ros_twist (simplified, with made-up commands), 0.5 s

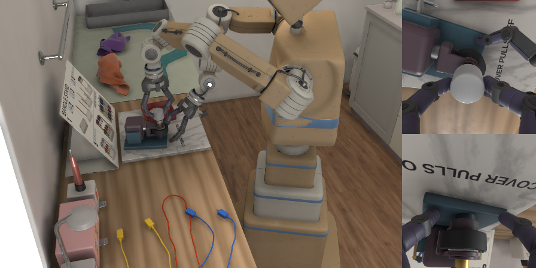R 449 101 841, 58 34 -74, -53 85 -2, 70, tips 0 -43 146, 0 43 147. L 476 110 929, 0 0 -100, -85 -53 0, 30, tips 0 22 145, 0 -24 146. Base. Camera 76 1286 1711, 17 -80 -58, -98 -18 -4

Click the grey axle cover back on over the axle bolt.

right_twist: {linear: {x: 0.000, y: 0.001, z: 0.000}, angular: {x: 0.00, y: 0.00, z: 0.00}}
right_gripper: {position: 0.070}
right_thumb: {thumb_x: 0.000, thumb_y: 0.000, thumb_z: 0.000}
right_index: {index_x: 0.000, index_y: 0.000, index_z: 0.000}
left_twist: {linear: {x: 0.000, y: -0.001, z: -0.032}, angular: {x: 0.00, y: 0.00, z: 0.00}}
left_gripper: {position: 0.015}
left_thumb: {thumb_x: 0.000, thumb_y: 0.000, thumb_z: 0.000}
left_index: {index_x: 0.000, index_y: 0.000, index_z: 0.000}
cmd_vel: {linear: {x: 0.000, y: 0.000}, angular: {z: 0.000}}
